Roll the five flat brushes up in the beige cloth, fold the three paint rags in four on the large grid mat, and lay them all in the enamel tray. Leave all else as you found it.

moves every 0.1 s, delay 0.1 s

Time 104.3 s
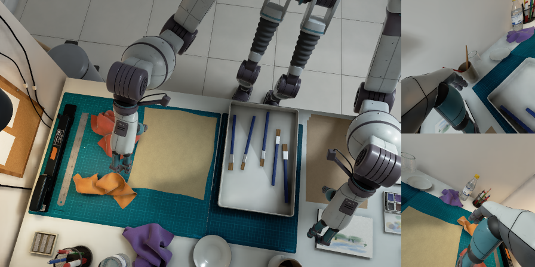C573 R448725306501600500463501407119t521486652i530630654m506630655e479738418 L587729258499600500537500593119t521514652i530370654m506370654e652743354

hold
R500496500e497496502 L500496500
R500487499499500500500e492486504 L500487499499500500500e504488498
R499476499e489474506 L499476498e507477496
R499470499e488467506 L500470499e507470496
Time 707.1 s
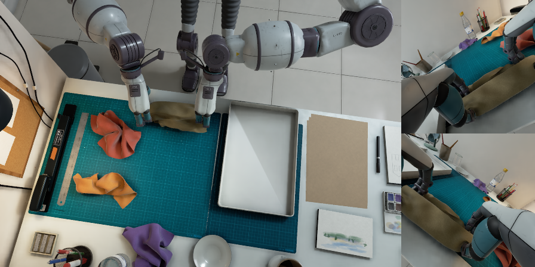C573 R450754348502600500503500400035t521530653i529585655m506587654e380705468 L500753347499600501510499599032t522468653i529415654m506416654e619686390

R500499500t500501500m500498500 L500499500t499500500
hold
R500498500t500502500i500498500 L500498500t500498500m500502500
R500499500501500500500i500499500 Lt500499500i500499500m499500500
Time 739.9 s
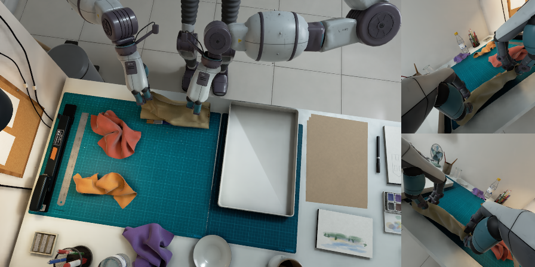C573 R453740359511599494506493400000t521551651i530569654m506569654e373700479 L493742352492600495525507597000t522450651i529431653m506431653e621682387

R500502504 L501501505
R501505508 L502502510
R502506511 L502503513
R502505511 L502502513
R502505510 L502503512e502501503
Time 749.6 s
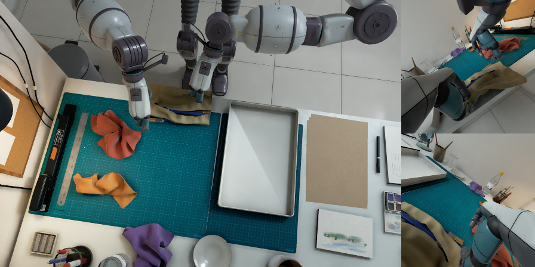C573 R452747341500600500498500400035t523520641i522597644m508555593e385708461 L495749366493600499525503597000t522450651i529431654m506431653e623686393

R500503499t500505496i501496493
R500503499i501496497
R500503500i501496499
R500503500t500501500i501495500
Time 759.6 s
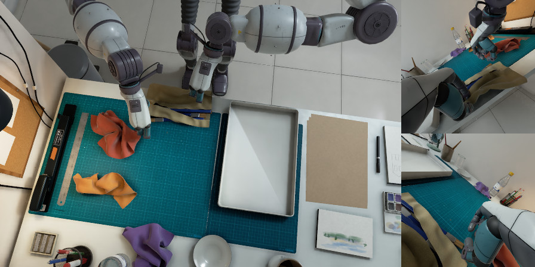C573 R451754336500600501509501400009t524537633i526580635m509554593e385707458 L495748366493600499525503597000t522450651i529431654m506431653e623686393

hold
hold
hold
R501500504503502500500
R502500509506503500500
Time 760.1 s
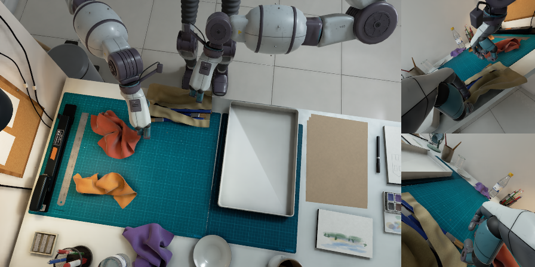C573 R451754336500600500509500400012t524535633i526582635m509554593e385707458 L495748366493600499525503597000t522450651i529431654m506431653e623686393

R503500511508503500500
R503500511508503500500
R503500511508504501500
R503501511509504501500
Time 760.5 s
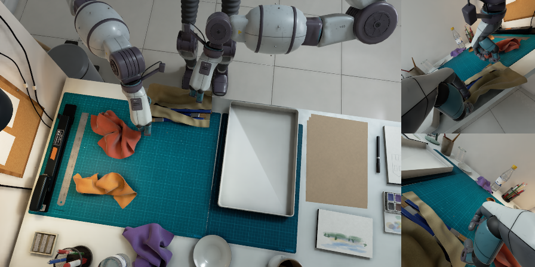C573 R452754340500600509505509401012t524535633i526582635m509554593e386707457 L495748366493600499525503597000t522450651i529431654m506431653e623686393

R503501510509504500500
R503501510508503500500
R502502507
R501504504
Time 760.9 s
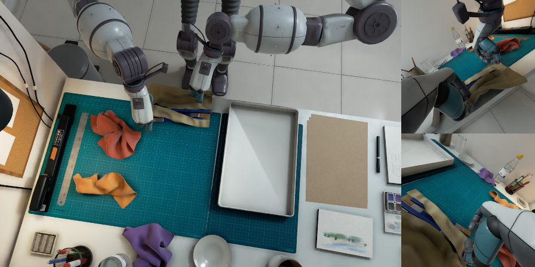C573 R453754346501598522500522402012t524535633i526582635m509554593e388708454 L495749366493600499525503597000t522450651i529431654m506431653e623686393

R500506502
R500506502e498499500
R500506502
R500506501
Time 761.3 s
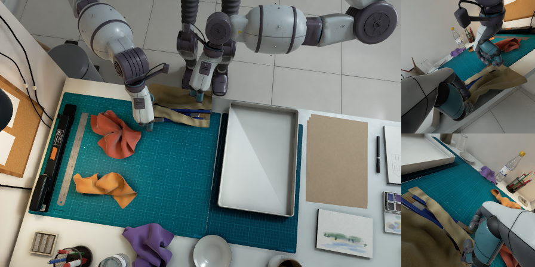C573 R453756346500598522500522402012t524535633i526582635m509554593e388709455 L495749366493600499525503597000t522450651i529431654m506431653e623686393

R500506502
R501505502
R501505502
R500504502501500500500
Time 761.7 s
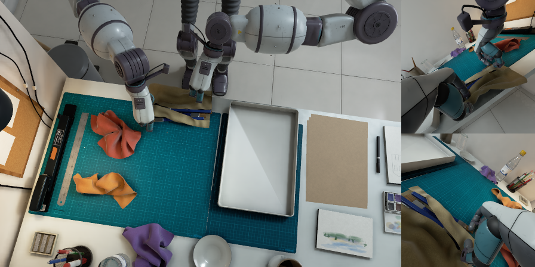C573 R453758347500598521499521402012t524535633i526581634m509554593e388709455 L495748366493600499525503597000t522450651i529431654m506431653e623686392

R500504501
R500504501i499502502
hold
Ri499503503
hold
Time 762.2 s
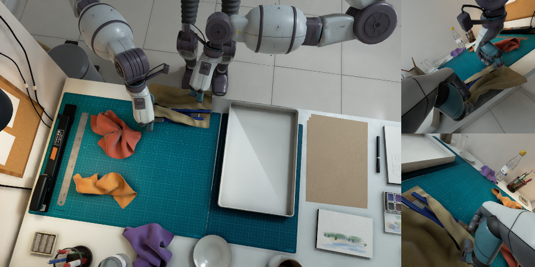C573 R454758347501598521499521402012t524535633i526580634m509554593e388709456 L495749366493600499525503597000t522450651i529431654m506431653e623686393

R499504500i499503503
R499504498
R498504496i499504503
R498504496
R498504495i499507503
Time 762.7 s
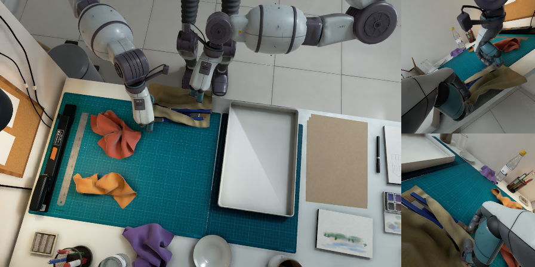C573 R453758346501598522500522402011t524535633i526579634m509554593e388709455 L495748366493600498525503597000t522450651i529431654m506431653e623686393

R498504495
R498504495i498507503
R498503495i498507503
R498503495
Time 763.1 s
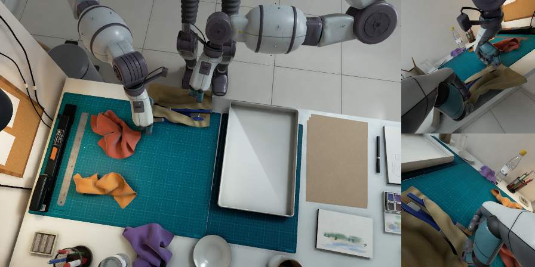C573 R453758344501598522500522402011t524535633i526580635m509554593e388709454 L495748366493600498525503597000t522450651i529431654m506431653e623686393

R498503495i499507503
R498502496i500501500
R498501496i500500499
R498498497
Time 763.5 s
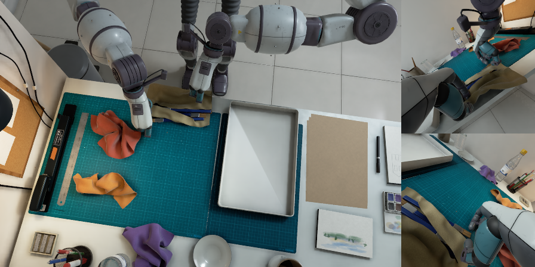C573 R452758342501598522500522402014t524535633i525584637m509554593e389709452 L495748366493600498525503597000t522450651i529431654m506431653e623686393

R499493498i500499500
R500489500i500498500
R501489500
R500493498497499500500
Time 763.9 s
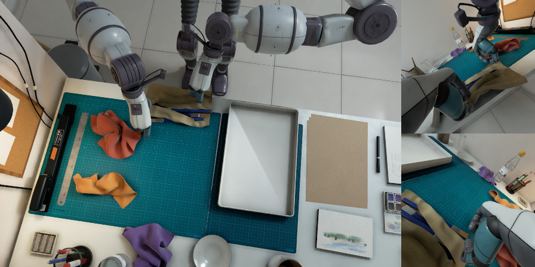C573 R452755341500597522499522403013t524535633i525583636m509554593e388708451 L495748366493600498525503597000t522450651i529431654m506431653e623686392

R499497495494498500500
R499501495493497500500
R499501495492496500500
R499501495492496500500
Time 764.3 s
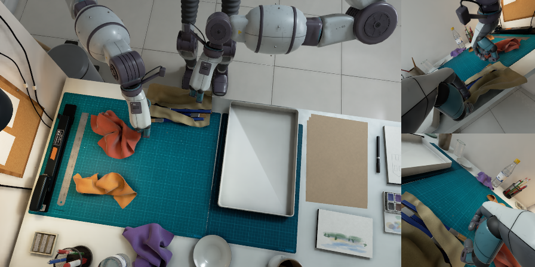C573 R451754339500599515503515401013t524535633i526582636m509554593e387708453 L495748366493600499525503597000t522450651i529431654m506431653e623686393

R499501495492496499500
R499501494492497499500
R499501495492497499500
R500501497495498500500
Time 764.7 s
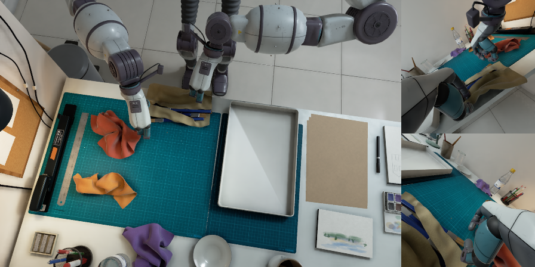C573 R451755336500600503508503400013t524535633i526582636m509554593e386707456 L495748366492600499525503597000t522450651i529431654m506431653e623686393

R500501499498499500500
hold
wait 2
R500501502500498500500i500499499
R501502504500497500500i500498499m500500499
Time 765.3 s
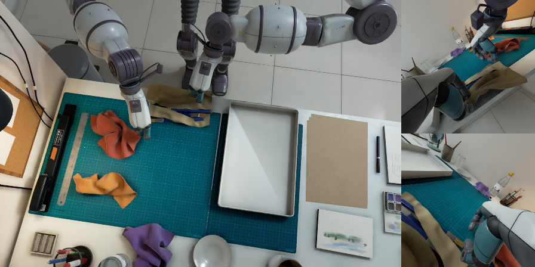C573 R451755336500600500509500400013t524535633i526582636m509554593e385707458 L495748366493600499525503597000t522450651i529431654m506431653e623686392

R501503505500496500500t501503499i501496498m500500497
R501504505500496500500t500502500i500498500m499500500
R501504505500496500500t500501500i500499500
R501504505500496500500t500499501i500501501m500500502
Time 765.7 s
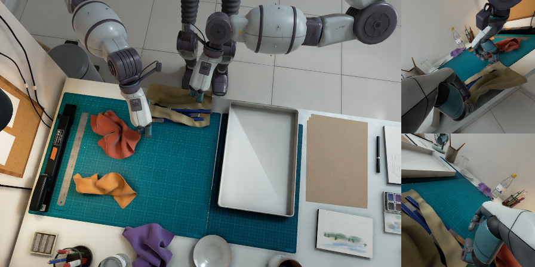C573 R451756337500600500514500401010t524536633i526579634m509554591e383706459 L495748366493600499525503597000t522450651i529431654m506431653e623686393

R501504504t500499500i500499500
R500505503t500502499i500497499m500500498
R500506502t500501500i500500501m500501500
R500506501i500501500
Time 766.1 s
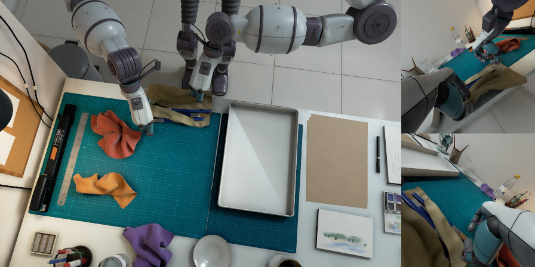C573 R452757339500600500518500402010t524536633i526579635m509554593e382706460 L495748366493600499525503597000t522450651i529431654m506431653e623686393

R500506502m500500501
R500506502i500501500
hold
Rt500499500
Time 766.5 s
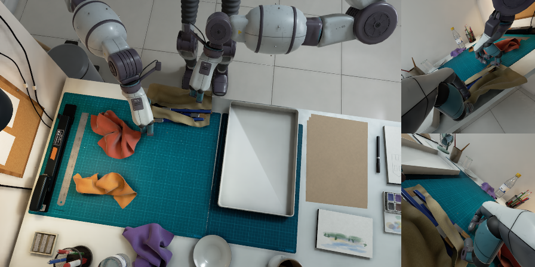C573 R452760340500600500518500402009t524537633i526580635m508555593e383706461 L495748366493600499525503597000t522450651i529431654m506431653e623686393

hold
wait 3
Rt500502499i500498499m500500499
Rt501505499i501495498m500500496
Rt500502500i500498500m500500501
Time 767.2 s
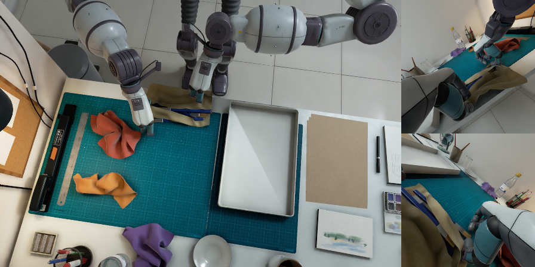C573 R452760340500600500518500402008t524537632i526579635m508554592e383706461 L495749366493600499525503597000t522450651i529431654m506431653e623686393

Rt500501500i500499500m500500501
Rt500498501i500501501m500500503
Rt500502501i500498501m500500501
Rt501500500i500499500m500501500
Rt500501500i500499500m500501500
Rt500501500i500499500m500500499
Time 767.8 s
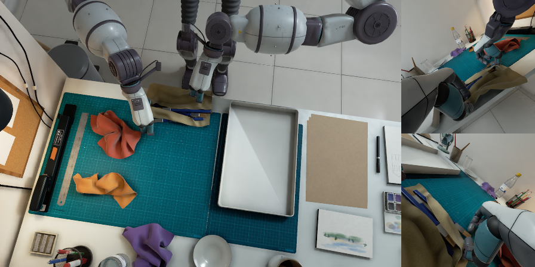C573 R452760340500600500518500402005t524540633i527576635m508555593e383706461 L495748366493600499525503597000t522450651i529431654m506431653e623686392

Rt500503499i500497499m500499498
Rt500501500i500499500m500499500
Rt500503500i500498500m500500501
Rt500501500i500499500m500500501
Rt500500501i500499501
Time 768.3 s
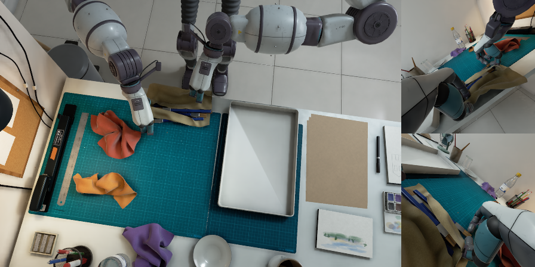C573 R452760340500600500518500402002t524541633i527574635m509554592e383706461 L495749366493600499525503597000t522450651i529431654m506431653e623686393

Rt500501500i500499500
Rt501504498i501496498m500500497
Rt500507497i501493497m500499496
Rm500500496
